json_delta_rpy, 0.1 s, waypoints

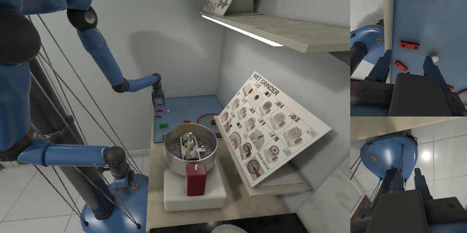R 204 -216 75, 0 0 -100, 0 -100 0, 26. L 345 483 61, 1 -18 -98, 100 0 1, 68. Base. Camera 409 -620 758, 4 80 -59, 100 -8 -4

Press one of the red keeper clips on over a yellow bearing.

{"right": {"position": {"x": 0.7, "y": 0.2, "z": -0.6}}, "left": {"position": {"x": 0.8, "y": -0.4, "z": 0.1}, "rotation": {"roll": 0.1, "pitch": 0.2, "yaw": -0.3}}, "base": {"forward": 0.1, "left": -0.2, "turn_left": 0.0}}
